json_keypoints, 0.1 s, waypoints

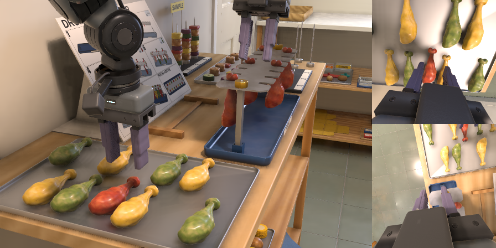R 169 34 224, -4 34 -94, 99 10 0, 33. L 303 261 83, 1 -10 -100, -100 -2 -1, 45. Base. Camera -89 808 397, 43 -83 -36, -89 -46 0
{"right": {"points": [173.1, -6.6, 336.4, 142.4, 31.3, 223.6, 194.8, 36.6, 223.4]}, "left": {"points": [302.5, 272.7, 202.0, 271.1, 260.8, 82.3, 335.7, 261.8, 82.8]}, "base": [0.0, 0.0, 0.000]}

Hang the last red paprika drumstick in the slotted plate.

{"right": {"points": [174.3, -26.5, 340.0, 143.3, 11.4, 227.3, 195.7, 16.8, 227.1]}, "left": {"points": [311.2, 269.5, 177.1, 278.9, 269.1, 57.1, 343.0, 269.5, 57.0]}, "base": [0.1, 0.1, 0.000]}
